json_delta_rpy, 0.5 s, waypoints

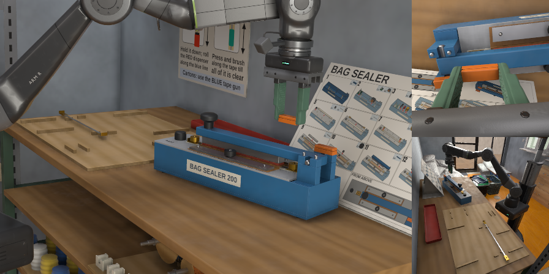R 492 -532 190, 0 0 -100, 6 100 0, 43. Base. Camera -607 -1275 461, 73 64 -24, 67 -75 4

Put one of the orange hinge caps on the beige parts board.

{"arm": {"position": {"x": 35.7, "y": 190.7, "z": 4.2}, "rotation": {"roll": 0.1, "pitch": -0.1, "yaw": -3.7}, "grip": 0.30}}
